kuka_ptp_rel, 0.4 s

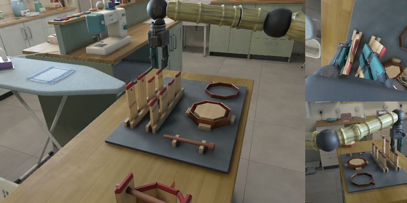R joints 94 44 95 59 -91 -98 -66, 936 -467 160, 0 0 -100, -99 15 0, 34. Torso joints 593. Camera 670 530 532, 26 -84 -48, -96 -27 -5

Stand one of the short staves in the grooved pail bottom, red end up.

PTP_REL {A1 -2.75, A2 -0.06, A3 0.72, A4 0.15, A5 -1.06, A6 1.92, A7 0.06}
GRIP(0.0)
SET_torso({t1 2.4})
